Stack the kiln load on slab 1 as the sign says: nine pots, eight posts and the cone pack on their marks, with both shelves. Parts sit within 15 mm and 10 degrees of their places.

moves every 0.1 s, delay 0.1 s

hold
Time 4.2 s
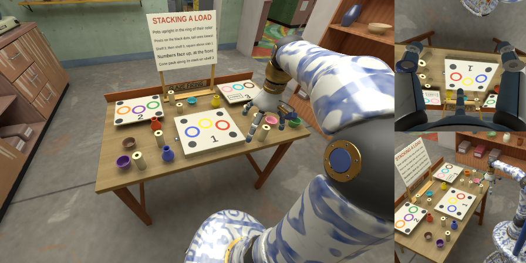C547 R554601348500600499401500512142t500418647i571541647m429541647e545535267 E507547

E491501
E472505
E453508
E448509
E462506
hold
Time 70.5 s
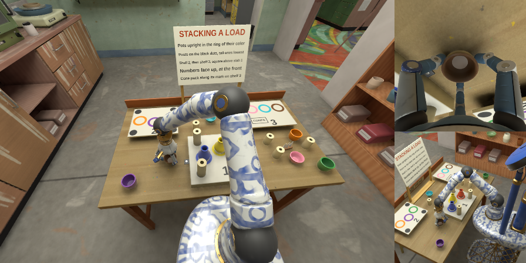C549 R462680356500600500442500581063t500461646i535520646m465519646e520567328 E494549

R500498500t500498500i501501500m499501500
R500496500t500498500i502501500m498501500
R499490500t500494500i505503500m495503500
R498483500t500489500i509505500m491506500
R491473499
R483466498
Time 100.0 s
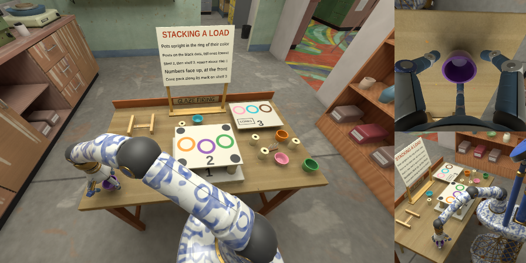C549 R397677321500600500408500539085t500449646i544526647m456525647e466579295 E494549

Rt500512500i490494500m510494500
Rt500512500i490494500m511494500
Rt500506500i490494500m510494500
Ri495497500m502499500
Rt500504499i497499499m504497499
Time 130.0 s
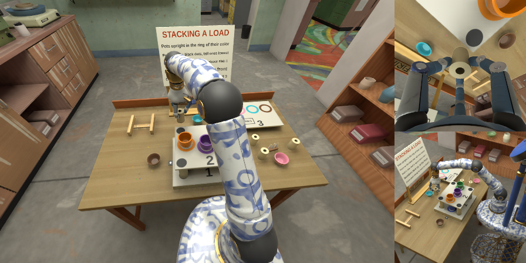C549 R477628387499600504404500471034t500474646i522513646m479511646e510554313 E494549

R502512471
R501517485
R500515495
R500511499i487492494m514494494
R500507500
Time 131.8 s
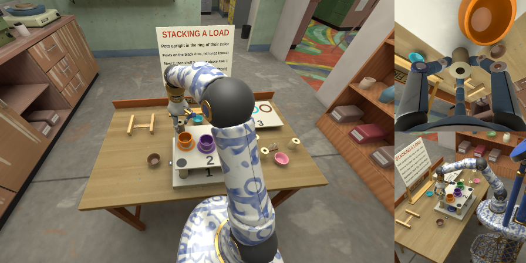C549 R477635377499600503404500471037t500473646i524513646m478512646e512548305 E494549

R502481500t500498500i502501500m498501500
R508470500500501500500t500494500i504503500m494503500
R516463501499503500500t500492500i507504500m491505500
R530466502499504500500t500493500i506504500
R543476504499505500500
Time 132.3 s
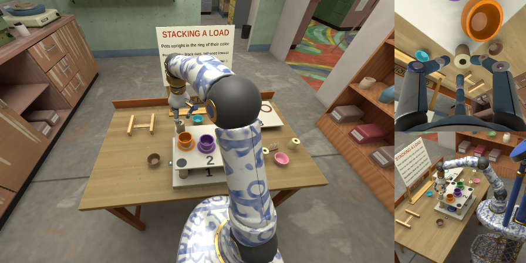C549 R481623377499600503404500473047t500468646i528516646m473515646e515545302 E494549

R550488504500505500500t500498500
R553498504500505500500
R553505504499506499500
R554510504499506499500
R552513505499505499500
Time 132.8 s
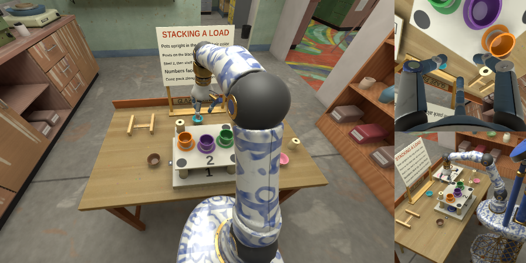C549 R506618379499600502402499482057t500463646i532518646m468518646e524542299 E494549

R552515504500505500500
R551517504500506500500
R551518504500506499500
R550520504499505499500
R550521504499505499500e510506512
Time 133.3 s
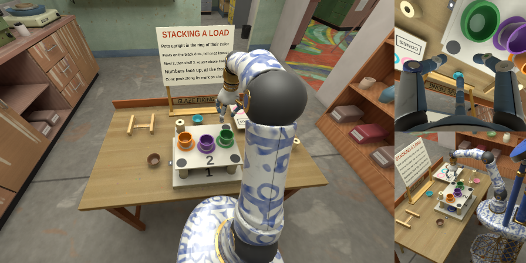C549 R536627381499600501400499493057t500463646i532518646m468518646e533543303 E494549

R549522504500505499500e510508514
R548522503500505499500
R547524503500505499500
R546527504500505500500
R544530504500505500500
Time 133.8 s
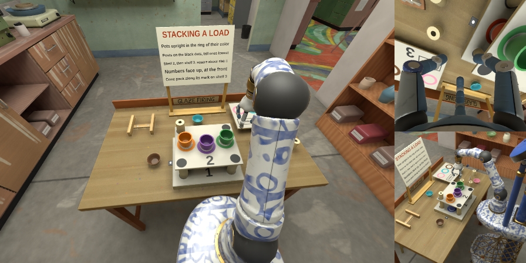C549 R561640383500600500400500502057t500463646i532518646m468518646e540549311 E494549

R541532503500505499500
R535535502500504499500
R527535502500503499500
R517530501
R508522501501502500500
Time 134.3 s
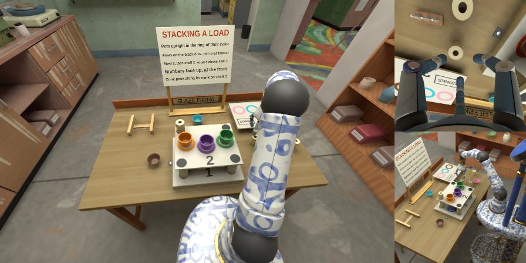C549 R579656385500600499400500509057t500463646i532518646m468518646e548557319 E494549

R503513500
R501507500
hold
R499501500
hold
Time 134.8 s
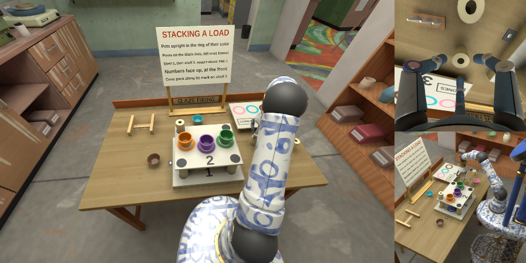C549 R581663385500600500401500510057t500463646i532518646m468518646e550560321 E494549

hold
R499505499
R499511499
R499517500
R500519500
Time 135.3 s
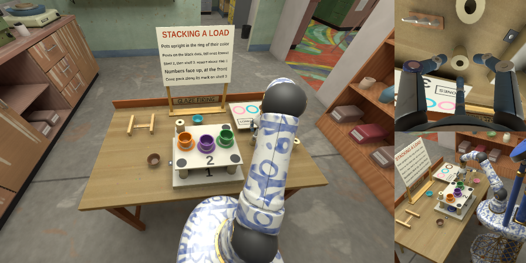C549 R581666385500600500401500510057t500463646i532518646m468518646e550560322 E494549

R500516499
R500512500
R499507500
R500504500
R500502500
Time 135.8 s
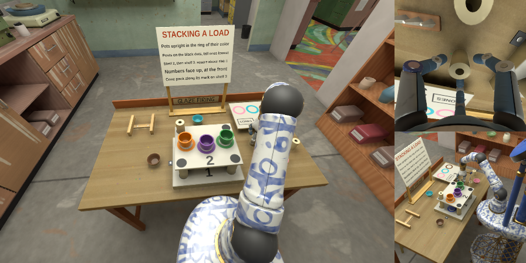C549 R580673385500600500401500510057t500463646i532518646m468518646e551563324 E494549

hold
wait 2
Rt500504500i495498500m504498500
Rt500510500i491495500m509495500
Rt500511500i490494500m510495500
Rt500511500i490494500m510494500
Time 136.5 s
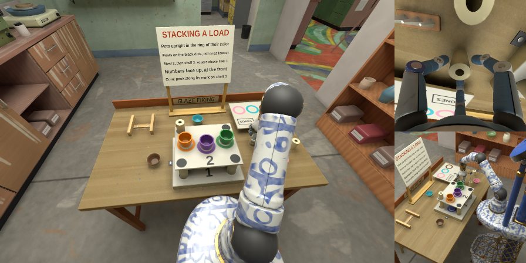C549 R580673385500600500401500510046t500469646i527516646m473516646e551564325 E494549

Rt500501500i498499500m501499500
Rt500503499i495497498m505496498
Rt500506497i492495495m509494495
Rt500507497
R500495500t500509497i490495496m511493496
R500486500i491496497
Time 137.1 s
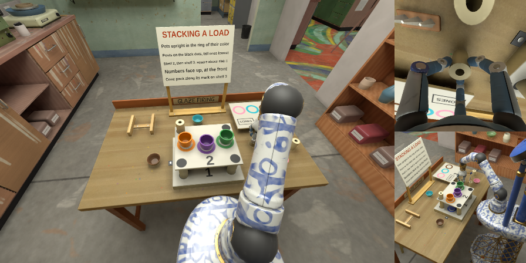C549 R580673385500600500401500510035t500474646i521511645m477513646e551564325 E494549

R499474500
R497462499m510493496e490485489
R493454499t500509497i490495496m512492495e488482486
R489450499t500510496i488494495m513491494
R484450499t500511495i487493494m515490493
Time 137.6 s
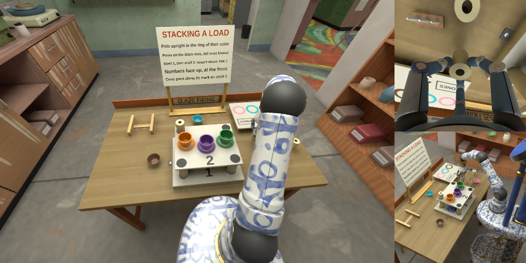C549 R579658384500600500401500510035t500474646i521512646m477513646e547557319 E494549

R477452499t500511496
R469457499
R463463498
R457470498
R452477497
